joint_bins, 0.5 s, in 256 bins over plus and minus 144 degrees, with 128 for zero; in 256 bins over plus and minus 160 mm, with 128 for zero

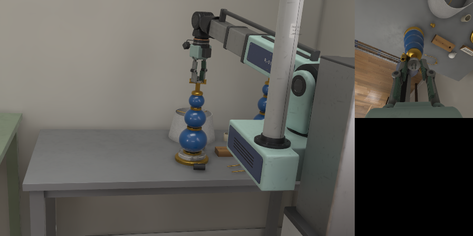R joints -16 99 103 103 0 -99 168, 681 187 1074, 0 0 -100, 48 -88 0, 31. Torso joints 706. Base. Camera -983 609 1412, 94 -20 -29, -18 -98 7

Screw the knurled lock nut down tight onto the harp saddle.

128 128 128 128 128 128 122 122 128 128 128 128
